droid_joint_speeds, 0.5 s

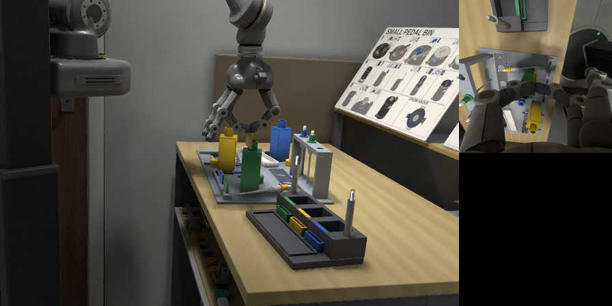R joints -8 38 -61 129 44 49 103, 364 -291 1001, 6 -2 -100, -88 48 -6, 0, tips 0 -13 158, 30 102 173, 0 8 160, -30 100 174. Torso joints 868. Base. Camera -450 -1146 1234, 64 73 -24, 76 -65 6

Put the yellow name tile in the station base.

[0.79, 0.28, 0.22, -0.50, -0.06, 0.22, -0.47, 1.00, 0.000, 0.000, 0.000, 0.000, -0.010, 0.005, 0.000, 0.000, 0.000, 0.000, -0.008, 0.003, 0.000, 0.000, 0.000, 0.000]
